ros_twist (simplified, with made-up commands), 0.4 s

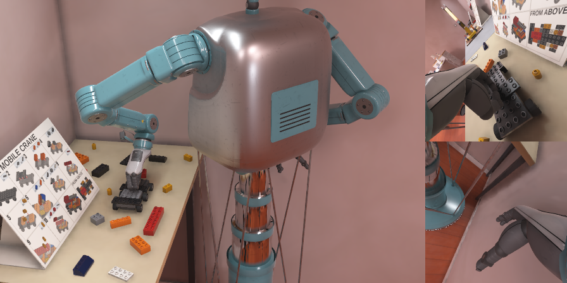R 92 -276 -12, -28 -30 -91, 87 33 -37, 96, tips 15 -12 123, 21 106 124, 4 106 125. L 247 303 33, 0 1 -100, 69 -72 -1, 0, tips 17 -40 102, 20 -52 103, 6 -43 71. Base. Camera -1142 999 982, 72 -53 -45, -59 -80 -1

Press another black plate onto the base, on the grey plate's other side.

right_twist: {linear: {x: 0.000, y: 0.000, z: 0.000}, angular: {x: 0.00, y: 0.00, z: 0.00}}
right_gripper: {position: 0.096}
right_thumb: {thumb_x: 0.000, thumb_y: 0.000, thumb_z: 0.000}
right_index: {index_x: 0.000, index_y: 0.000, index_z: 0.000}
right_middle: {middle_x: 0.000, middle_y: 0.000, middle_z: 0.000}
left_twist: {linear: {x: -0.008, y: -0.011, z: 0.082}, angular: {x: 0.00, y: 0.00, z: 0.00}}
left_gripper: {position: 0.000}
left_thumb: {thumb_x: -0.001, thumb_y: 0.008, thumb_z: 0.006}
left_index: {index_x: -0.001, index_y: -0.008, index_z: 0.005}
left_middle: {middle_x: 0.000, middle_y: 0.000, middle_z: 0.002}
cmd_vel: {linear: {x: 0.000, y: 0.000}, angular: {z: 0.000}}
